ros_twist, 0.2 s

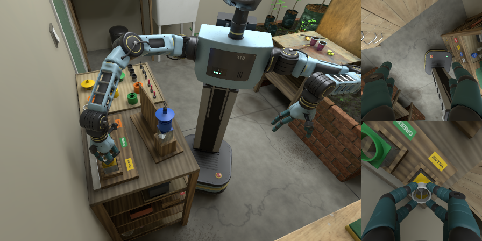R 557 -433 944, 0 0 -100, 26 96 0, 15, tips 20 -15 130, 19 16 130, -19 15 130, -19 -16 130. L 340 278 1069, 0 0 -100, 0 -100 0, 112, tips 19 66 131, 19 -66 131, -19 -66 131, -19 66 131. Base. Camera 984 -88 1708, -67 -9 -74, -19 98 5

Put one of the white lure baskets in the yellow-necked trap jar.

right_twist: {linear: {x: 0.000, y: 0.000, z: 0.000}, angular: {x: 0.00, y: 0.00, z: 0.00}}
right_gripper: {position: 0.015}
right_thumb: {thumb_x: 0.005, thumb_y: -0.040, thumb_z: 0.010}
right_index: {index_x: 0.000, index_y: 0.065, index_z: 0.020}
right_middle: {middle_x: 0.000, middle_y: 0.065, middle_z: 0.020}
right_ring: {ring_x: 0.000, ring_y: -0.065, ring_z: 0.020}
left_twist: {linear: {x: 0.000, y: 0.000, z: 0.000}, angular: {x: 0.00, y: 0.00, z: 0.00}}
left_gripper: {position: 0.112}
left_thumb: {thumb_x: 0.000, thumb_y: 0.000, thumb_z: 0.000}
left_index: {index_x: 0.000, index_y: 0.000, index_z: 0.000}
left_middle: {middle_x: 0.000, middle_y: 0.000, middle_z: 0.000}
left_ring: {ring_x: 0.000, ring_y: 0.000, ring_z: 0.000}
cmd_vel: {linear: {x: 0.000, y: 0.000}, angular: {z: 0.00}}
